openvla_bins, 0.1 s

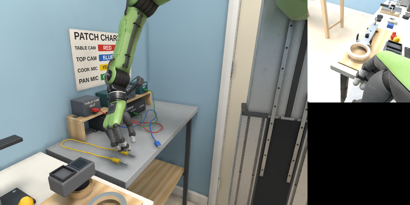R -76 128 565, 40 89 20, -39 37 -84, 27, tips 15 25 124, 24 68 125, 6 68 125, -10 40 66. Base. Camera 1174, -1 -96 -29

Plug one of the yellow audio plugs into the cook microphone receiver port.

119 121 140 125 114 130 73 128 128 128 128 128 128 128 128 128 128 128 128 128 128 128
